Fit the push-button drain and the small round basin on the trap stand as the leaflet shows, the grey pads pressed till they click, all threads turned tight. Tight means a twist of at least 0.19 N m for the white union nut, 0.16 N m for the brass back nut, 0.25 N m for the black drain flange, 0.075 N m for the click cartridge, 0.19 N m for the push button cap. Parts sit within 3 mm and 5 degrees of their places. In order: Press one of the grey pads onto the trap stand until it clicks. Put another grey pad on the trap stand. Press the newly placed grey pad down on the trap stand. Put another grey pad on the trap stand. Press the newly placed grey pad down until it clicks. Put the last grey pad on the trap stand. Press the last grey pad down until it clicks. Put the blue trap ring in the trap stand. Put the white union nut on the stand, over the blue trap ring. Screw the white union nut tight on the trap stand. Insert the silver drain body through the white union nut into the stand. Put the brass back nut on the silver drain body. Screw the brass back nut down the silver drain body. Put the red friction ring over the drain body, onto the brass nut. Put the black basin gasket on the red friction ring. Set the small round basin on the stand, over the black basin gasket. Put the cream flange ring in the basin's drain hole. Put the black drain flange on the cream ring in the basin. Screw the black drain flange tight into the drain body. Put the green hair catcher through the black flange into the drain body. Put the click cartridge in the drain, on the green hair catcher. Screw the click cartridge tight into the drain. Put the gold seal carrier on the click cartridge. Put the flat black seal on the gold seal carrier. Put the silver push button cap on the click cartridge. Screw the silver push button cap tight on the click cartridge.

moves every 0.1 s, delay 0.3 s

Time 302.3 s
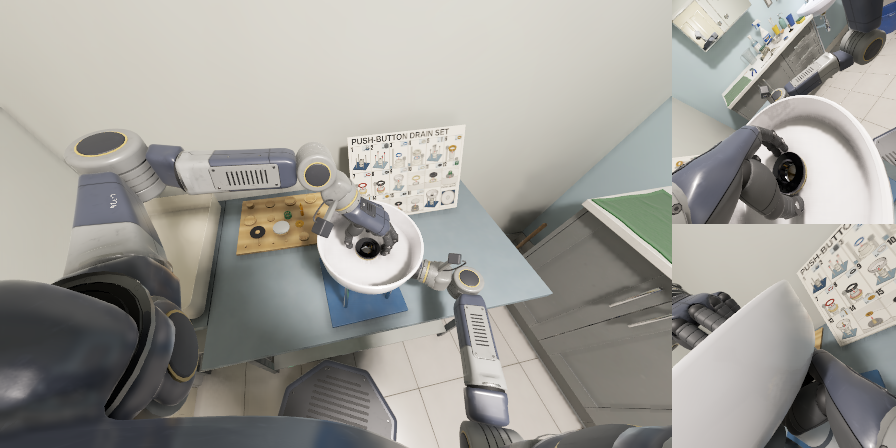C552 R517629321403514480480500598014t515527624i515567625m507546563r490543556l478542551e562632229 L516611321499600500400499507066t515494625i524413626m506413626r490460566l479461560e413552321 E513552

Re502503501 L500500499500463500500e516539510
L500500500501457500500e530539514
L500500500501451500500t500498500i500502500m500502500
L501500499500448501500t500494500m500503499l500500499
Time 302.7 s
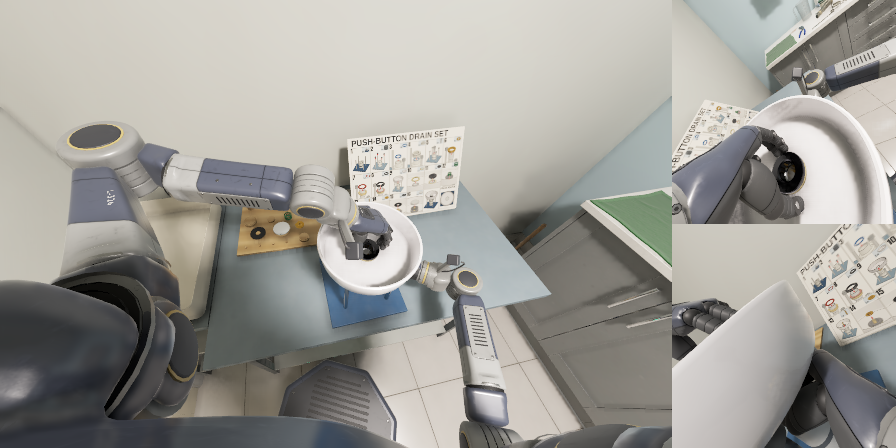C552 R517630321403514480480500598014t515527624i515567625m507546563r490543556l478542551e562632229 L515612320499600500410499457066t515494625i524413626m506413626r490460566l479461560e414552321 E513552

L501500499500451501500t501484499i500507500m500508499r500500497l500500497e560504513
L500499499501469501500t502472496i499513499m500514498
L499499499501489501500t503462490i499520497m500520496r500500497
Lt502469491i498517497m500516496r500500497l501499498
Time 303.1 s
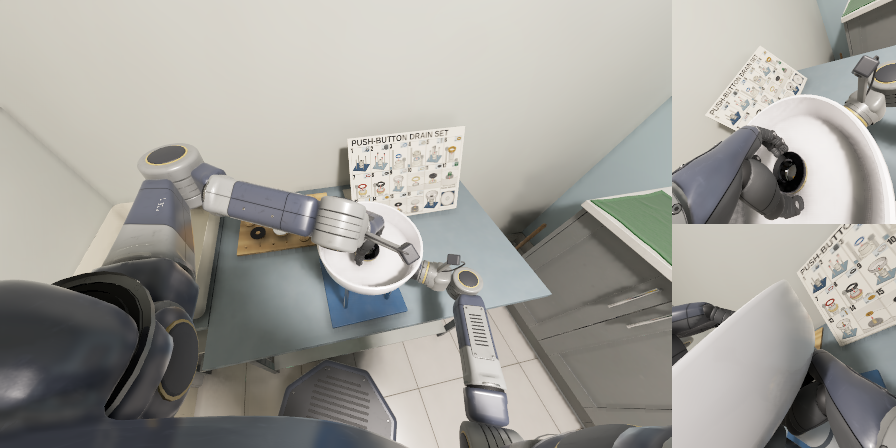C552 R517630321403514480480500598014t515527624i515567625m507546563r490543556l478542551e562632229 L516612320501600499460500408062t515492625i524414626m506414625r490460566l479461560e432564327 E513552

L499499499500503501500t501474494i498515498m500515497l501499498
L499499500500522501500t501483497i498510499m500510498r500500497l501499498
L499500500500543500500t500489498i499507499m500507499r500500497l500500498e447495490
L498500499500551500500t499492499i499505500m500505500l500500498
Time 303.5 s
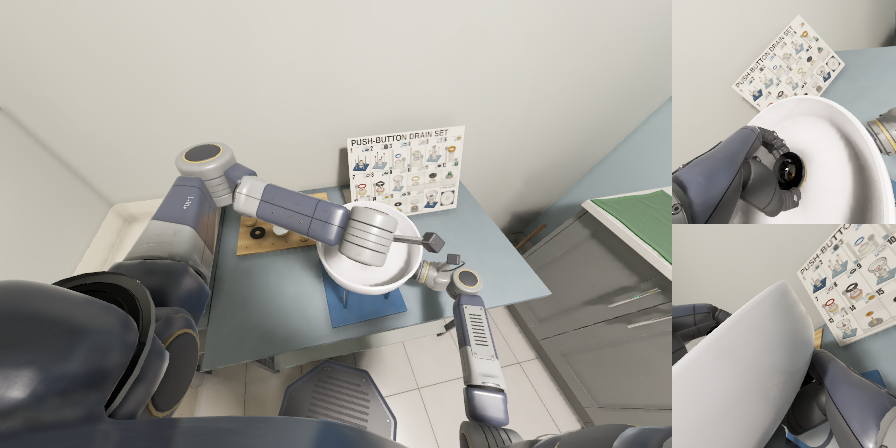C552 R517630321403514480480500598013t515528624i515567625m507546563r490543556l478542551e562632229 L515612320500600500486500401048t516483624i524419625m506420625r491460562l479461557e442564329 E513552

L498500499500551500500t499495500i500503500m500503500r499499497l500500498e448492482
L499500499499547500500t499496500i500502500m500502500r499499499l500499499
L499500499499542500500t499496500i500502500r499498500e471496487
L500500499500539499500t499494499l500500501
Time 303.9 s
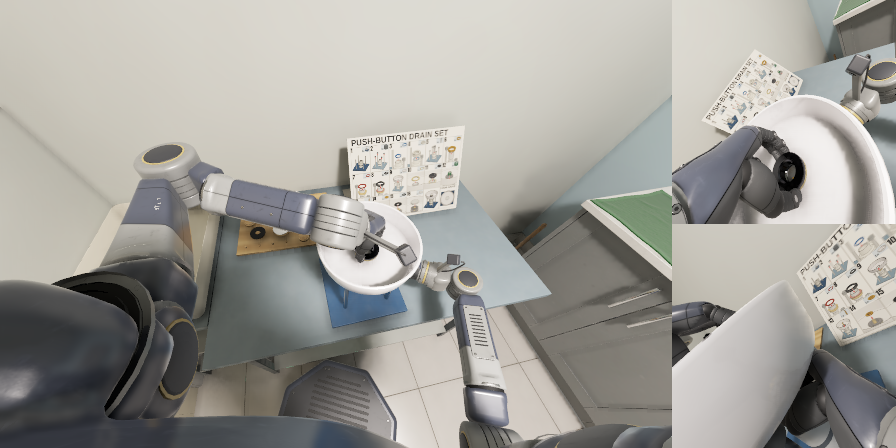C552 R517630321403514480480500598013t515528624i515567625m507546563r490543556l478542551e562632229 L516612321499600500438500421050t516485624i524419625m506420625r491460559l479460554e425563326 E513552

L500499499500539499500t499492499i499504500m500504499
L500499499499539499500t499490499i499505500m500505499r500499499l500500499
L500500500499540500500r500499498e511512505
L500499500500544500500l500499498
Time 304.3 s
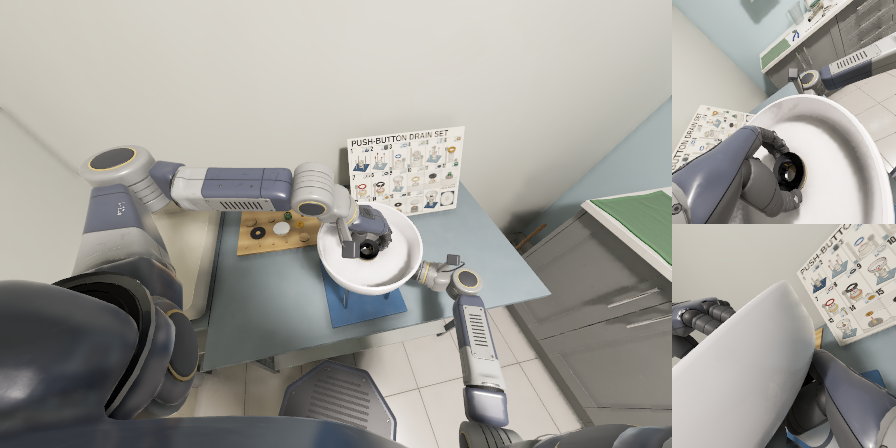C552 R517631321403514480480500598014t515527624i515567625m507546563r490543556l478542551e562632229 L515612321499600501403499475051t516486625i524419625m506420625r490459558l478459553e412561320 E513552

L500499499500548500500t498491499m501505499e529512512
L500500499500551500500t498492499r500499499
L501500499500553500500e547501515
L501499499500553500500t499493499i500504499m500504499
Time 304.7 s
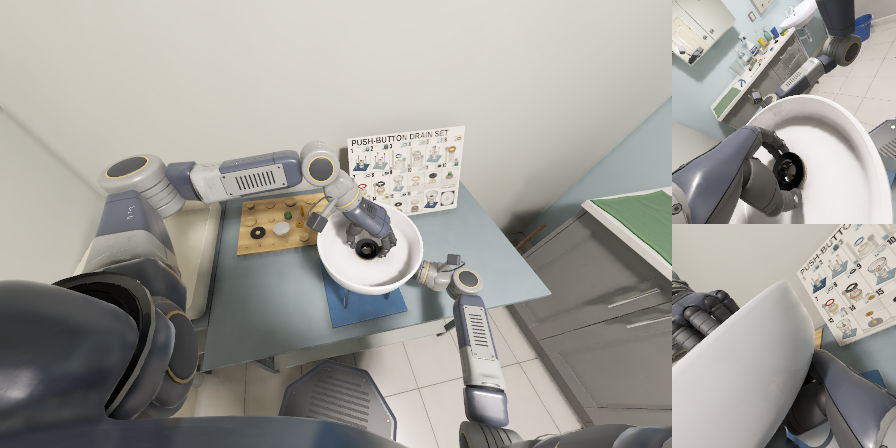C552 R517630321403514480480500598014t515528624i515567625m507546563r490543556l478542551e562632229 L515612321499600500407499536050t516485625i524419626m506420625r490458557l478459552e417566322 E513552

L500499499500548500500t500495500i500502500m500503500e549492510
L500499498500529500500t500498500i500501500m500501500
Lt500501500i500499500m500499500
Lt500501500i500497500m500497500
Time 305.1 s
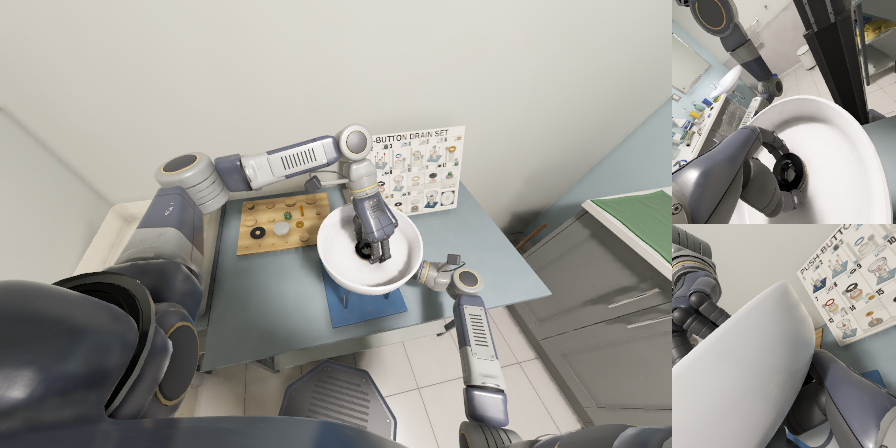C552 R517630321403514480480500598014t515527624i515567625m507546563r490543556l478542551e562632228 L515612321500600500460500592051t515485624i524420626m506420625r490457556l478458551e435568327 E513552

L499500500501500501500t500502500i500495500m500496500
Lt500503500m500496500
Rt503537483i506465484 Li500498500m500498500
L500499499500500500500t500503500r500501501l500501501
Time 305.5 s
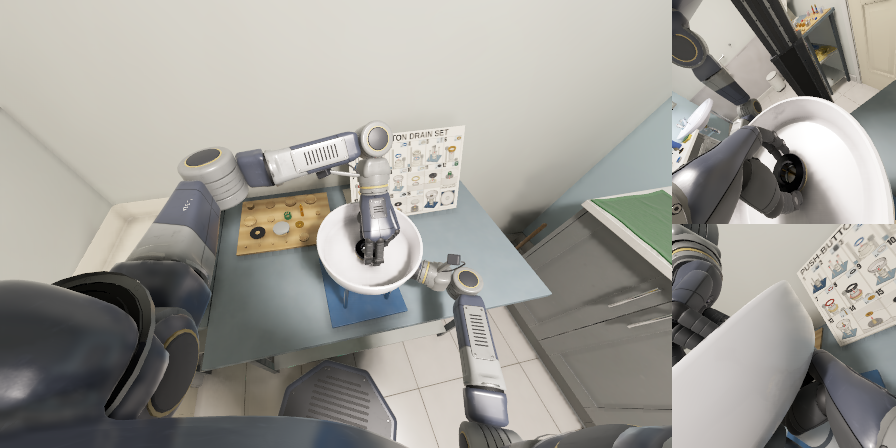C552 R517630321403514480480500598014t514527624i515567625m507546563r490543556l478542551e561632228 L515611320500600500484500599054t515488625i524419625m506419625r490457556l478458551e442566329 E513552

Lr500502504l500500503
L499500499r500503506l500501504
L499500499r500501504l501503504
Ll501502504
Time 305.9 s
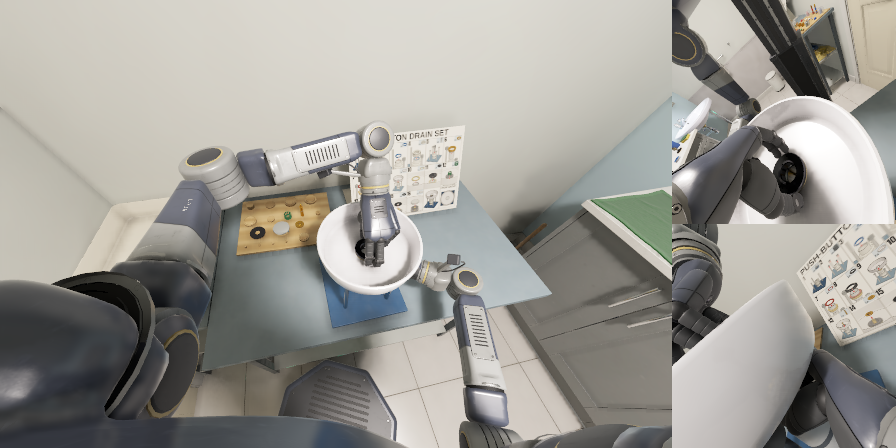C552 R517630321403514480480500598013t515528624i517567625m507546563r490543556l478542551e562632228 L516611321500600500485500599060t515491625i524415626m506416625r490457556l478458551e443566329 E513552

Lr500500502
Ll500499503
Lm500499500r500500502l501500502
L499500499r500500502
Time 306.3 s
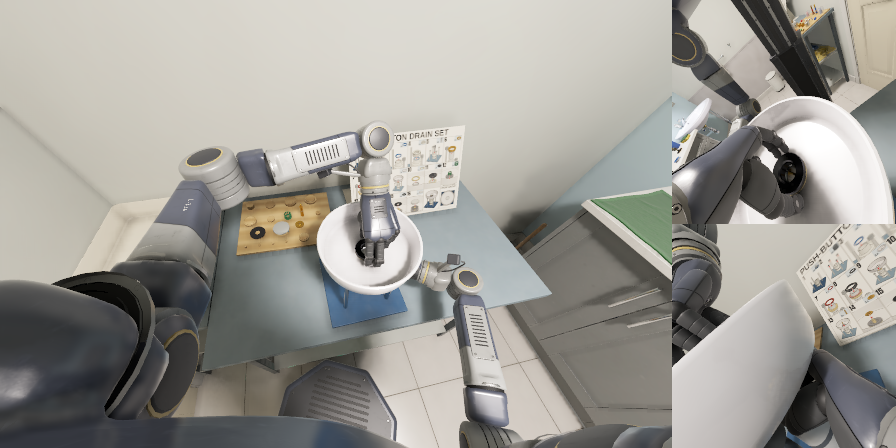C552 R517630321403514480480500598013t515528624i517567625m507546563r490543556l478542551e562632228 L516611321500600500485500599061t515492625i524415626m506416625r490459562l478461557e443566329 E513552

Lr500500502
Rt504537483i504464483 Lr500500502
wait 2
L499500499500477500500t500502500i500498500m500498500
L499500500501455500500e456507492
L497500500501447499500e449503488
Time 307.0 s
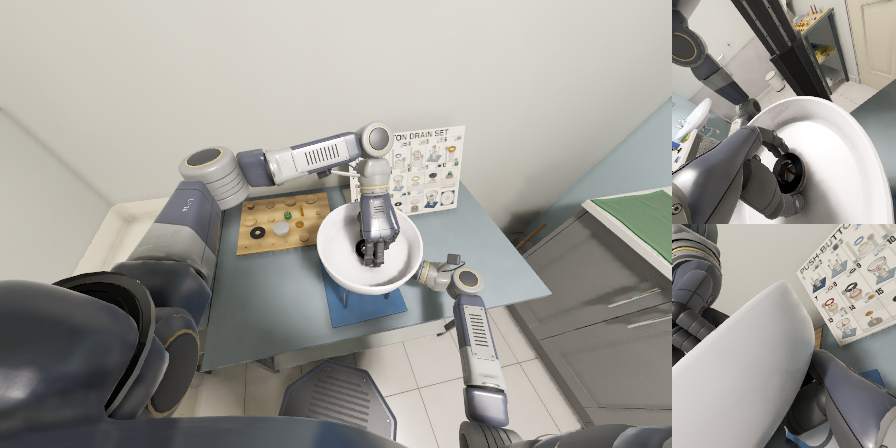C552 R517630321403514480480500598013t515528624i517567625m507546563r490543556l478542551e562632228 L515612321500600500485500599062t515492625i524415626m506415625r490460566l479461559e443566329 E513552

L498500499500446499500
L499500499500447499500e459494485
L500500499500449499500e466476487
Rt505537483 L500500499500455499500
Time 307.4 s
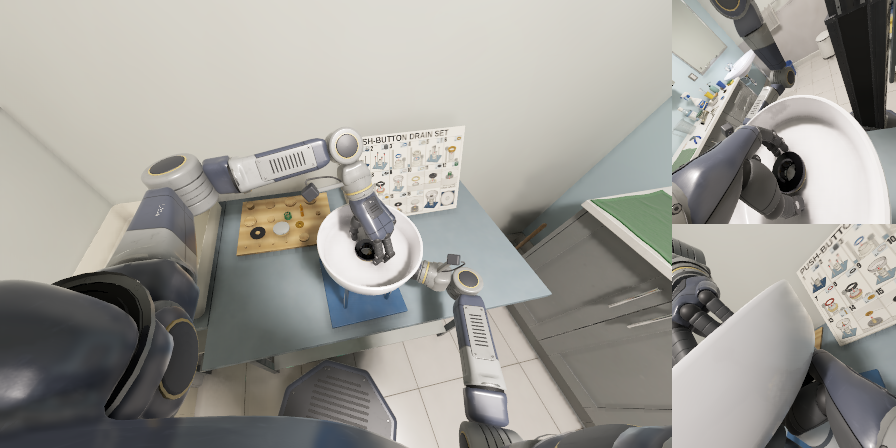C552 R517630321403514480480500598013t515528624i517567625m507546563r490543556l478542551e562632228 L515612321499600501429499570065t515493625i524413626m506413625r490459566l479461559e428568326 E513552

L500500498500460499500e488469494
L500500498500463500500m500499501e495480498
L500500498500463500500e503505502
L500501498500462500500e511530505
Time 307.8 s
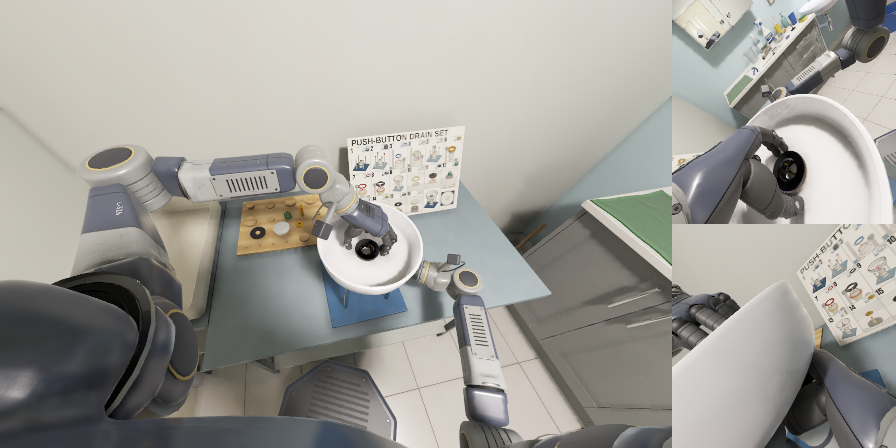C552 R517630321403514480480500598013t515528624i517567625m507546563r490543556l478542551e562632229 L515612321500600500400500505066t515493625i524413626m506413625r490459566l479461559e413560321 E513552

L500501499500460500500e521544508
R500500499500500500500 L500501500500453501500e539540513
L500501500500448501500m500501500
R500499499 L500501499500446501500t500491500i499504500m500505499r500500499l500500499e562505517
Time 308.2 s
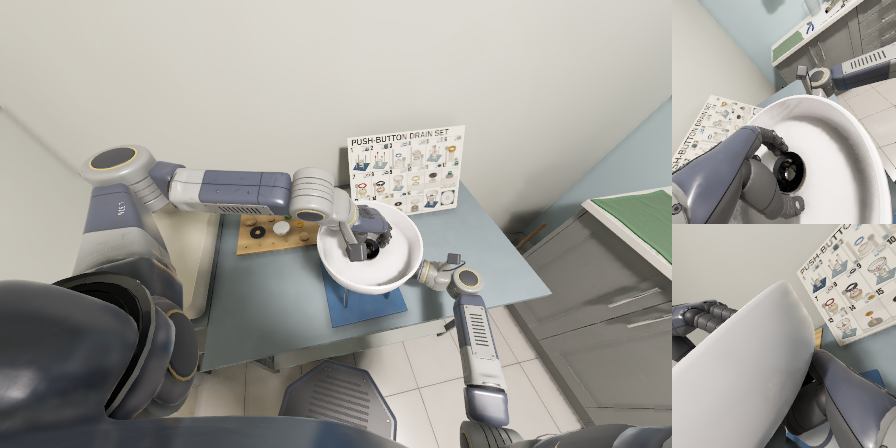C552 R517630321403514480480500598013t515528624i517567625m507546563r490543556l478542551e562632229 L515612320500600500413500451066t515494625i524413626m507412626r490459566l479461559e413560321 E513552

L500501498500452501500t501481499i499509500m499510499r500500497l500500497e558489514
L500500498500473501500t502468495i499516499m499516498
Lt503462489i499521497m499520496r500500497
Lt503470492i499516497m500515496r500500497l501499498
